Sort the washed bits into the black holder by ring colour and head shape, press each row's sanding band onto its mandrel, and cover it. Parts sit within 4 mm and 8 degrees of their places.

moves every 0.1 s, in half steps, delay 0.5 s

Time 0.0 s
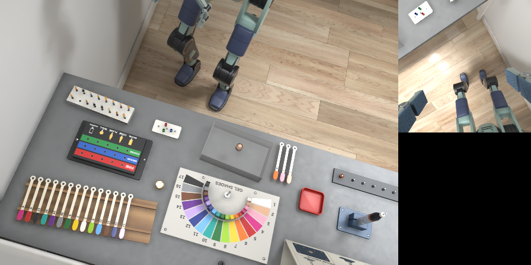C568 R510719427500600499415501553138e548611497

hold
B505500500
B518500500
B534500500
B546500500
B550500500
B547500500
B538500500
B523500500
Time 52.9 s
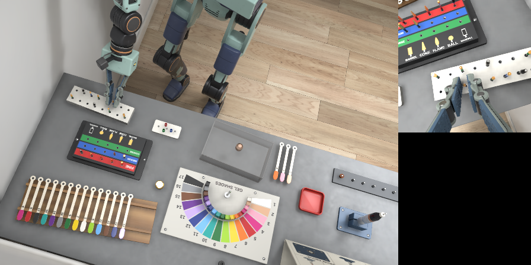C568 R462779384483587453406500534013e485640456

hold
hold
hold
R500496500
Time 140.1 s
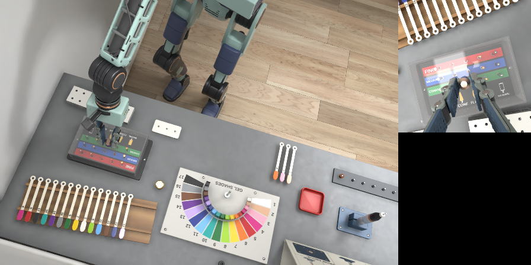C568 R463768346493597475404500527030e505650425

R501440504
R503414512e526452524
R508406527e530440537
R514412548
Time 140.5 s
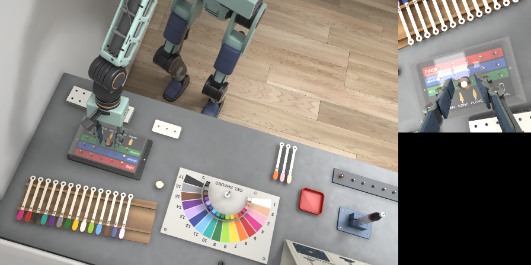C568 R463768346493597475404500527045e505650425

R516426562
R515442560
R513460544
R508476529
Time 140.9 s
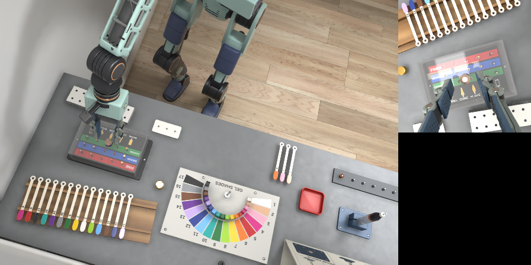C568 R464756347493596475404500527046e508643429

R504488515
hold
hold
hold
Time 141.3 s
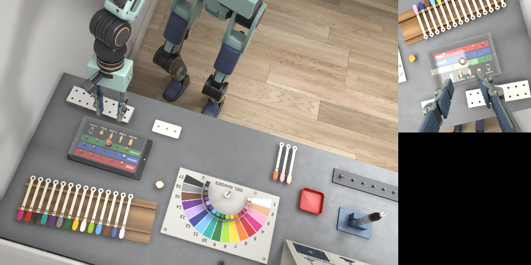C568 R467739359493596474404500527046e514629441

hold
hold
R499500502
hold
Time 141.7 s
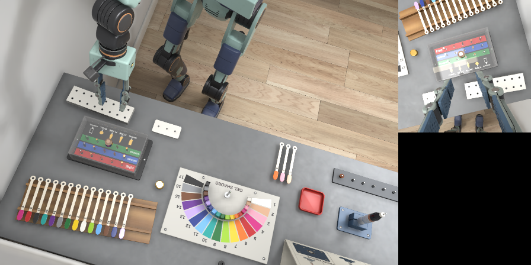C568 R468736363493596475404500527046e516626445

hold
hold
hold
hold
hold
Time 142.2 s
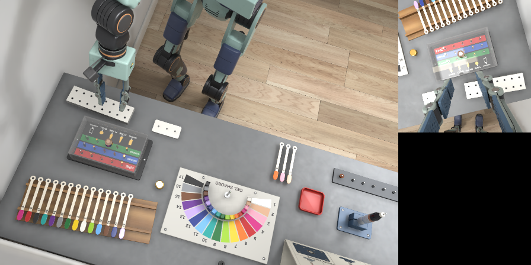C568 R468736363493597475404500527046e515626445

hold
hold
hold
hold
